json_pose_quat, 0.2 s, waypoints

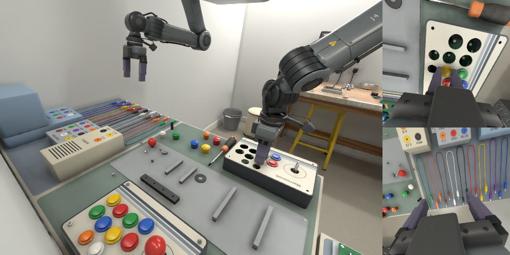R 275 -290 223, 17 0 -99, 0 -100 0, 94. L 259 298 65, 0 0 -100, -100 0 0, 23. Base. Camera 750 375 400, -71 -52 -48, -60 80 4
{"right": {"position": [0.275, -0.290, 0.223], "rotation": [0.000, -0.996, -0.001, -0.084], "gripper": 0.094}, "left": {"position": [0.259, 0.298, 0.065], "rotation": [0.001, 0.708, -0.706, -0.002], "gripper": 0.023}, "base": [0.000, 0.000, 0.000]}

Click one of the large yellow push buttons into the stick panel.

{"left": {"rotation": [0.001, 0.705, -0.710, -0.002], "gripper": 0.033}}
